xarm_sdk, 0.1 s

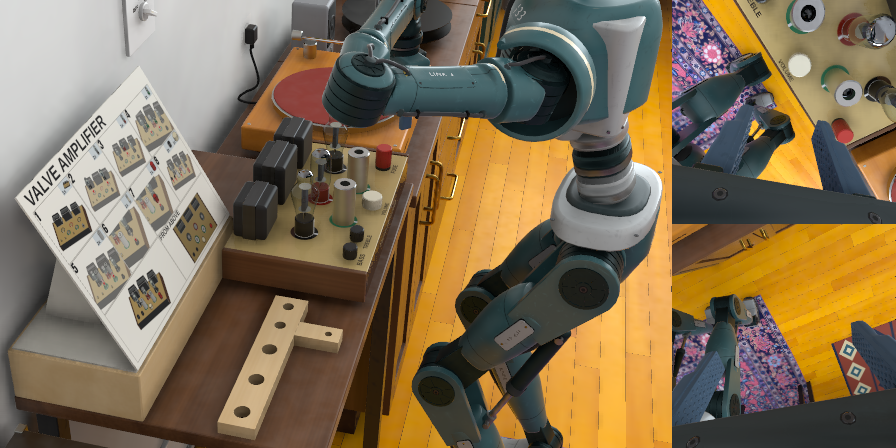R 243 -409 1072, 0 0 -100, 0 -100 0, 110. L 285 173 1023, 0 0 -100, 83 -56 0, 51. Base. Camera -240 1680 1848, 32 -77 -55, -91 -41 4
right.set_servo_cartesian([243.5, -409.0, 1072.4, 180.0, 0.0, 0.0])
right.set_gripper_position(850)
left.set_servo_cartesian([285.4, 173.4, 1022.8, -179.9, 0.1, 55.9])
left.set_gripper_position(397)
base.move(0.0, 0.0, 0.0)

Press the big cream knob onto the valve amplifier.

finish()
